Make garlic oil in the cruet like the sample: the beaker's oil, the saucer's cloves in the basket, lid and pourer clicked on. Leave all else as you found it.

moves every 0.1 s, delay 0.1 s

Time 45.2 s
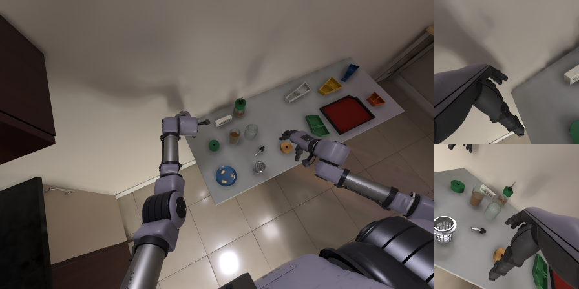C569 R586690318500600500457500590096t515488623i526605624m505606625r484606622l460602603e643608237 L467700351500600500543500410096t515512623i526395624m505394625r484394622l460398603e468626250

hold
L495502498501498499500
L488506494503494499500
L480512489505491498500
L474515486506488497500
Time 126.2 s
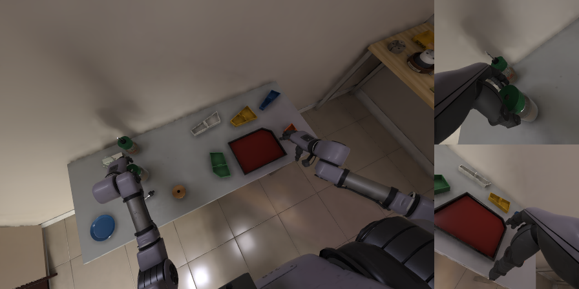C569 R580689320500600500456500590096t515488623i526605624m505606625r484606622l460602603e638608240 L401694292500600503544503410075t515499624i525409625m505409625r489460566l473463559e457653203

L496477503t500503500i500497500m500497500
L491478505499500500500i500498500m500498500
L480480508
L468482513499500500500
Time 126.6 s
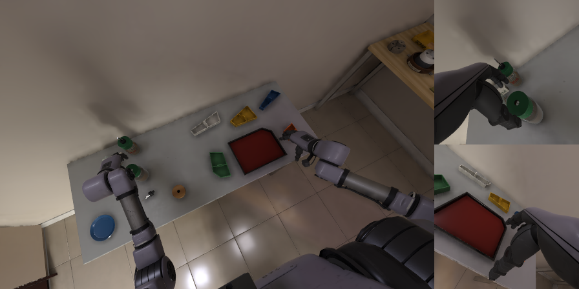C569 R580689320500600500456500590096t515488623i526605624m505606625r484606622l460602603e638608240 L396685294500600502544502410081t515501624i525405625m505405626r489460566l473463559e452652206

L457489516
L452496517499500500500
L453506515499500500500
L459513513
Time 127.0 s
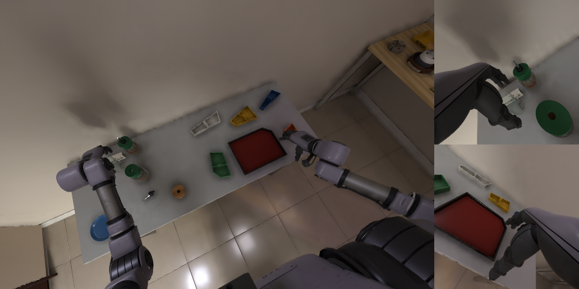C569 R580689320500600500456500590096t515488623i526605624m505606625r484606622l460602603e638608240 L377683300500600501544501410082t515502624i525405625m505405625r489460566l473463559e435645214

L472517509500500500500
L484515505
L494509502
L499503500
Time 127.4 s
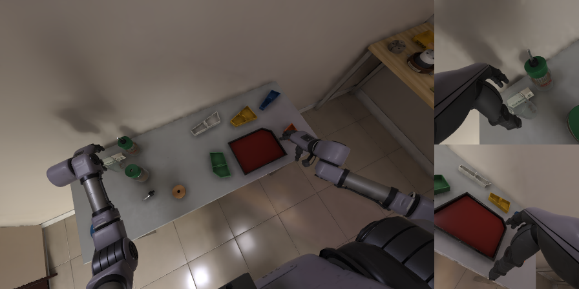C569 R580689320500600500456500590096t515488623i526605624m505606625r484606622l460602603e638608240 L369689303500600500544500410082t515502624i525405625m505405625r489460566l473463559e429641218

L500501500
hold
L500501500
L500508500
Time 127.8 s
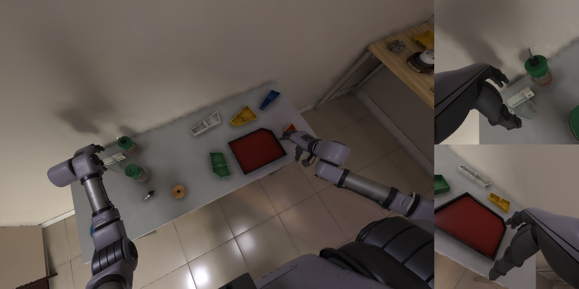C569 R580689320500600500456500590096t515488623i526605624m505606625r484606622l460602603e638608240 L368689303500600501544501410082t515502624i525405625m505405625r489460566l473463559e429642218

L500516500t500497500i500502500m500501500
L501520500t500495500i500505500m500505500
L500519500t500493501i500503501m500503500
L500517500t500498500i500501500m500501500
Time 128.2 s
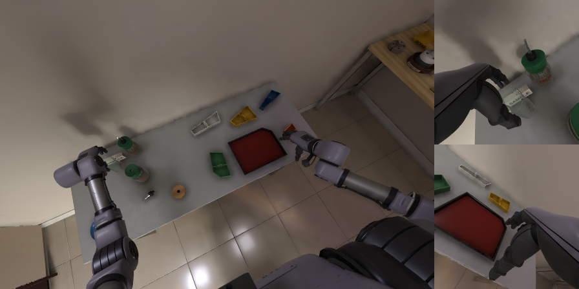C569 R580689320500600500456500590096t515488623i526605624m505606625r484606622l460602603e638608240 L369697303500600500544500410074t515497624i525409626m505408625r489460566l473463559e430641219

L500514500i500501500m500501500
L500508500t500494500i500503500m500504500r500500499l500500499
L500503500t500501500i500499500m500501500r500500501l500499500
Lt500501500i500501500m500501500r500500501
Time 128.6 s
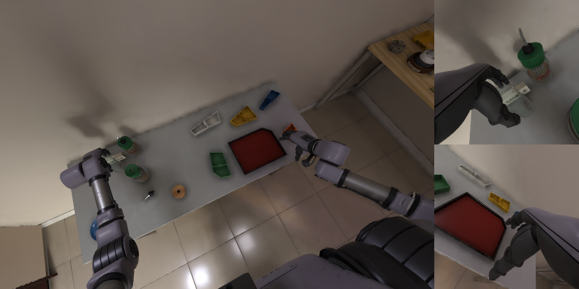C569 R580689320500600500456500590096t515488623i526605624m505606625r484606622l460602603e638608240 L368701303500600501544500410068t515494625i524410626m505410626r489460566l473463559e430641219

Lt500499500m500502500r500500501l500500501
Lt500496500i500503500m500505500
Li500504500
Lt500496500m500505500
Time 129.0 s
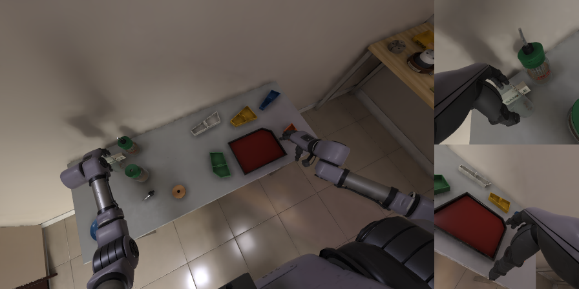C569 R580689320500600500456500590096t515488623i526605624m505606625r484606622l460602603e638608240 L369701303500600501544501410065t515492625i524412626m505414626r489460567l473462560e430641219

Lt500496500i500504500m500505500
Li500504500m500505500
Lt500496500i500504500m500505500
Lt500496500i500504500m500505500
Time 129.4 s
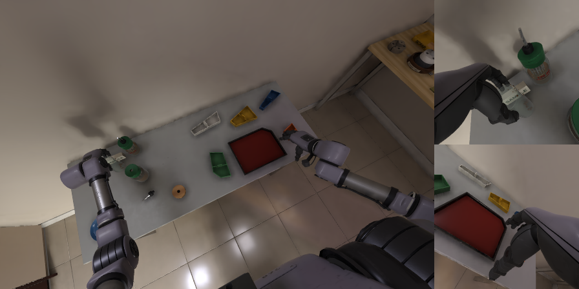C569 R580689320500600500456500590096t515488623i526605624m505606625r484606622l460602603e638608240 L369701303500600501544500410056t515489625i524417626m505419626r489460567l473462560e430641219

Lt500501500i500504500m500505500
Li500504500m500500499
Li500505500
Li500505500
